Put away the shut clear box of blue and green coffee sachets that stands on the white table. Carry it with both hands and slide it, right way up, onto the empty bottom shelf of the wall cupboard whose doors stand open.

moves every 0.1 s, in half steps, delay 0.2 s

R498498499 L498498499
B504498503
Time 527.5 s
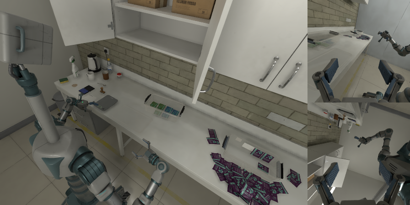C542 R486717383426507567439534429096e482749291 L391717467597507475477482404096e308762426

B513494510
B526488519
B538483527
B548479533
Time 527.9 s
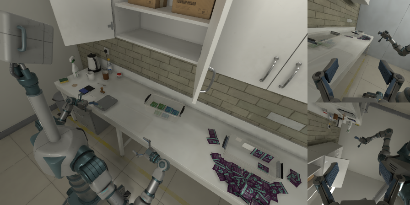C542 R489717389424507565441535427096e490749297 L392717470597507478480482404096e311762427

R508500496 L508496496 B553477537
B555477539
B552479537
B547482533
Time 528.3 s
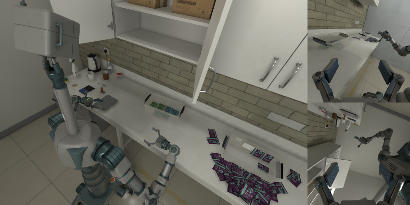C542 R508717413417506556449534421096e517749322 L402717483599507489491482402096e325762431

B538485527
B527489520
B513494510
hold
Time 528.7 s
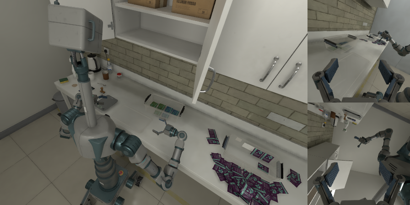C542 R519718434413506548456534417096e535749343 L408717495600507498499482402096e334762435

hold
hold
hold
hold
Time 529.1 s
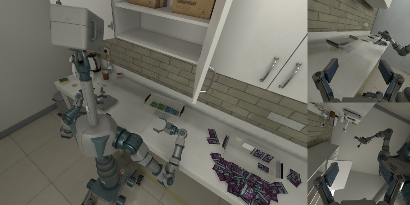C542 R518717434413507548457534417096e536749344 L406717494600507498499482402096e335762435

hold
hold
hold
hold
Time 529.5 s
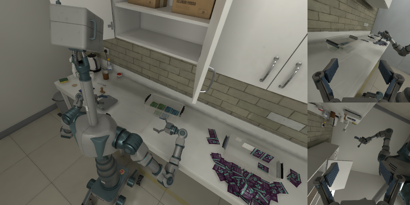C542 R518717434413506548457534417096e536749344 L407717494600507498499482402096e335762435

R515506507504504493500 L515502507492496498500
R533514517511510487500 L533508515483494495500
R551522524514514481500 L550514522475490492500
R565528527515518478494 L561520527471488491494
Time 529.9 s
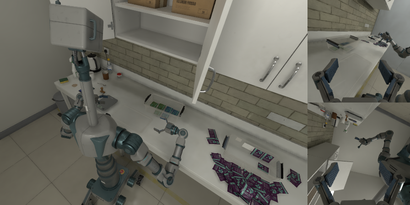C542 R522719436415509552455540420096e536749345 L411718496600505500501476403096e337762436

R571530527516520476500 L565522527470486488500
R573532527518520476490 L565520527468486488490
R576532526518520476500 L564522529468486490500
R578532527516520476496 L564524529468486490496e556518497
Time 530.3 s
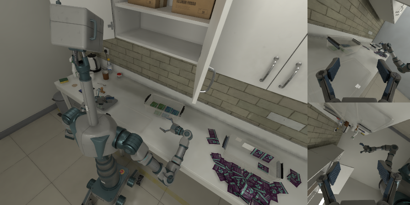C542 R538726443425515564454557432086e537750348 L425723503600498509507454412086e345766436

R578532527517520474500 L562524528468486490500
R578532525519520474496 L561524527468486490496
R578532527519520474500 L562526528468486490500
R575532528516520476496 L562528528468486490496
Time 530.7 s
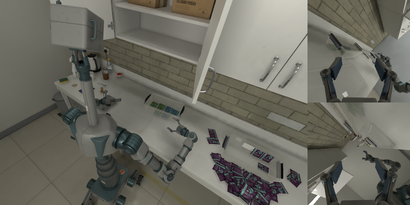C542 R555734449438518576457574448077e537750353 L440729510598494520511433427077e357770435

R571532529516520476500 L561530527469486490500
R566530529518520476500 L557530526470486488500
R562528530519520474500 L557530526468486490500
R559528533517522474497 L556532528468486490497e573504487
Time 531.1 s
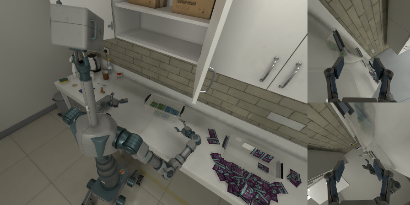C542 R572742456452517586465587464073e538751359 L454736516595492531511417446073e370772434

R552528535516522476500 L554534529468486490500
R545526537518520476500 L552536527468486490500
R537522541519520474500 L550536526468486490500
R528522544516522476500 L548538526468486490500
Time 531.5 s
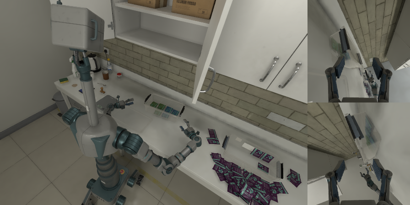C542 R584749464468511594478596481070e536753367 L467743522591494541508405469070e385772431

R518520543515520478500 L543536524469486490500
R510516543515518480500 L537534522471488491500e545490497
R503510537512514483500 L528528519477490493500e523492507
R497506529509512486500 L519522514483492495500e517494507
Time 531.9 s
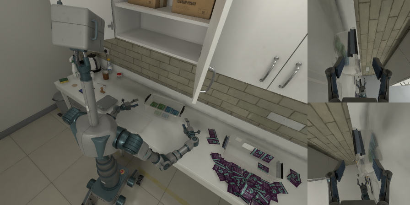C542 R589754473483504598494600495070e532757376 L477752528586497551502400492070e396770430

R495500515 L508510507e514494502
R497498503503502499500 L502500501496498499500e508498500
hold
R496496499500500500500
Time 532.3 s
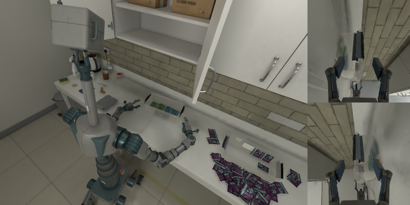C542 R589756478488500599500600500070e529758379 L480755530584499554499400500070e398769430

hold
hold
hold
L496496499
R497492497 L494494498
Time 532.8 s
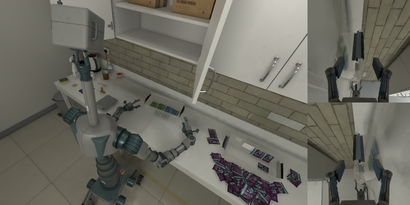C542 R589756478488500599500600500070e529758379 L480755530584500554499400500070e399769430

hold
hold
hold
R495496528500504500500 L520498517502496501500e512490521
R495496557500508500500 L542498534502494501500e518484543
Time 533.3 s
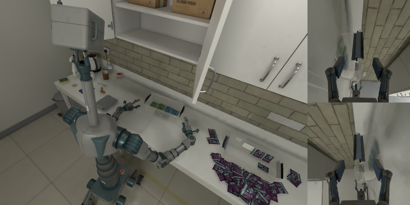C542 R589755477488500599500600500070e529758379 L480755530584500554499400500070e398769430

R494498572500512500500 L551500543500490500500e534478544
R495500570500514500500 L551502543499484502500e542476539
R491496562501514498500 L550498535499486502500e537476537
R490496551499510497500 L540496525500490500500
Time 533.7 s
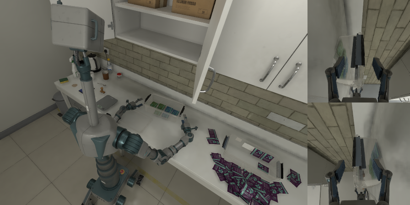C542 R588755490495500600500600500070e527757388 L489756538581500559500400500070e404765439

R489496541498506499500 L529496520
R490496526500502500460 L521496513500498500460
R491496514500500500460 L513498506500500500460
R496494507500500500460 L506496502500500500460
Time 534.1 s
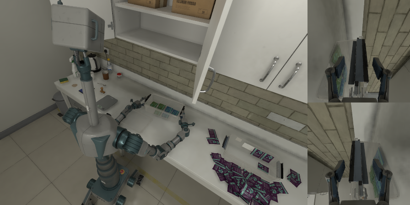C542 R587756500501500600500600500070e525756394 L498756543577500564500400500070e409761444

R497494503500500500460 L500496500500500500460
R496496501500500500460 L501496498500500500460
R494498500500500500490 L501496498500500500490
R494498500500500500490 L501496498500500500490
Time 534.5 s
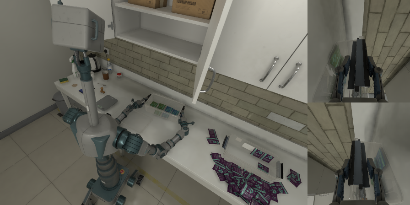C542 R587755502501500600501600500042e525756395 L499756544577500564500400500042e410761445

R494498500500500500490 L501496498500500500490
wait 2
R492484500 L499482496
R490466499 L495464494
R482442496 L488442490e511496493
